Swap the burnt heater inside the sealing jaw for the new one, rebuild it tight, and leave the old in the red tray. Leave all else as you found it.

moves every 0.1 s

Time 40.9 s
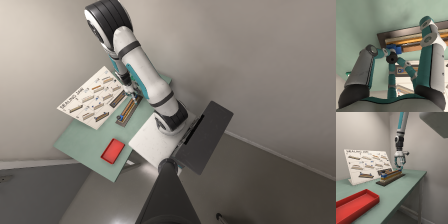C568 R427701375499600500400499490025t500480646i590471645m511517646r488517646l411471645e458547341

R502499499500447499500
R502499499500447500500
R502499499500447500500
R502499499500447500500
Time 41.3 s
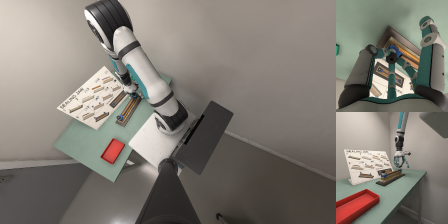C568 R427701375500600500437500423025t500479646i590471645m510516646r487516646l411471645e458547341

R502499499500447500500
R502499499500447500500m500493497
R502499499500447500500
R502499499500447500500
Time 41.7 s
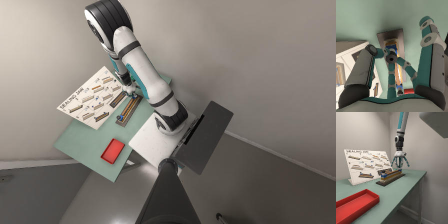C568 R427701375500600500509500400025t500478646i590471645m511516645r487516645l411471645e458547341

R502499500500447500500
R502499500500460500500
R501499499500481500500
hold
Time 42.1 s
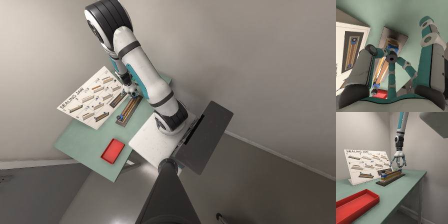C568 R427701375500600500553500415025t500478646i590471645m512515645r488516645l411471645e458547341

hold
Rm499495498
R502499500500501500500t500504498m499497499r501498499
Rt500499500m501500500r499500500
R501499500500502500500
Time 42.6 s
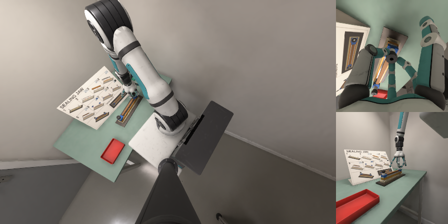C568 R427701375500600500552500415026t500477646i590471645m512516645r488516645l411471645e458547341

R501499500500504500500m501501500r500501500
R501499500500509500500t500500499m501501500r500501500
R501499500500516500500t500499500m501502500r499502500
R501500500500531500500t500498500m501502500
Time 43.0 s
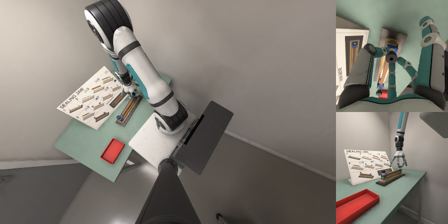C568 R427701375500600500540500408029t500476646i590471645m513517646r487518646l411471645e458547341

R501500500500545500500
R501499500500551500500i509497495m501502500r499501500l491497495
R501499500500552500500i513496492m501502501r498502501l484495491
R501499499500553500500i513496492m502502501l484495490
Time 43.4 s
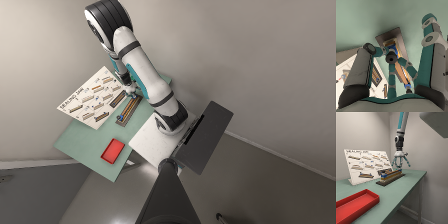C568 R427701375500600500471500404032t500474646i596469642m514519646r486519646l403469641e458547341

R501499499500553500500i513496491m501502501r499502501l486495490
R501499500500553500500i510497492l491497493
R501499500500553500500i509497493l494498495
R501499500500553500500l497499497
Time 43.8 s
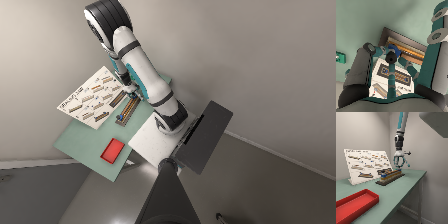C568 R427701375500600500412500453035t500474646i610465632m515521646r485521647l389464631e458547341

R501499500500553500500
R501500500500553500500
R501500500500553500500l498499498
R501499500500553500500l497499497
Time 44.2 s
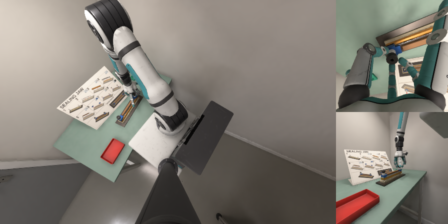C568 R427701375500600500404500529035t500474646i613463629m515521647r485521647l389464631e458547341

R501499500500553500500
R501499499500553500500l499500499
R501499499500553500500l499500498
R501499500500553500500
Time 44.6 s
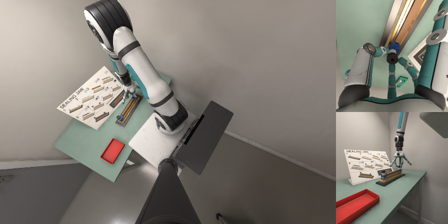C568 R427701374500600500452500588035t500474646i613463629m515521647r485521647l389464631e458547341

R501499500500553500500l497499497
R501499500500553500500
R501499500500553500500
R501499500500553501500l497499497
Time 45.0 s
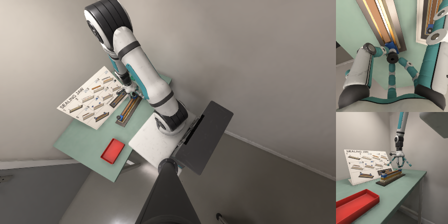C568 R427701375501600500528500596035t500474646i613463629m515521647r485521647l388464630e458547341

R501500500500553500500
R501500500500553500500
R501499499501552500500
R502499499501552500500
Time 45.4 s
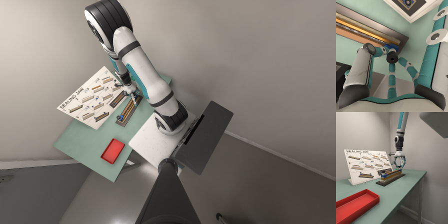C568 R427701375500600500588500548035t500474646i613463629m515521647r485521647l388464630e458547341

R501499500500553500500
R501499500500553500500
R501499500500553500500
R501499499500553500500
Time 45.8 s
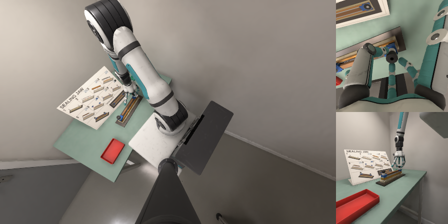C568 R427701375500600500596500473035t500474646i613463629m515521647r485521647l388464630e458547341

R501499500500540500500
R501499500500518500500
hold
hold
